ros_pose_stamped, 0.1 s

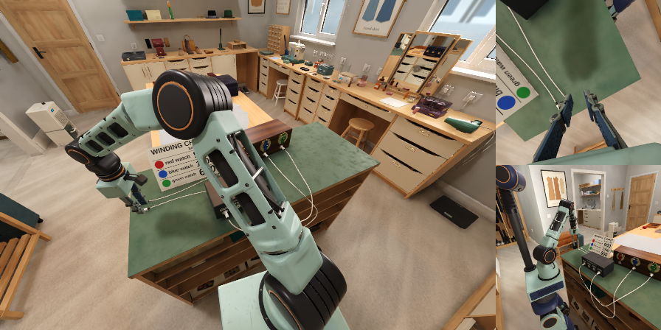R 429 408 1020, 4 1 -100, -99 13 -4, 28. Camera -1 113 1558, 69 -19 -70, -27 -96 0
pose: {position: {x: 0.4285, y: 0.4083, z: 1.0201}, orientation: {x: -0.659, y: 0.752, z: -0.008, w: 0.020}}
gripper: {position: 0.0280}

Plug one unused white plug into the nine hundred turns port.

pose: {position: {x: 0.4598, y: 0.4380, z: 1.0084}, orientation: {x: -0.716, y: 0.697, z: 0.012, w: 0.031}}
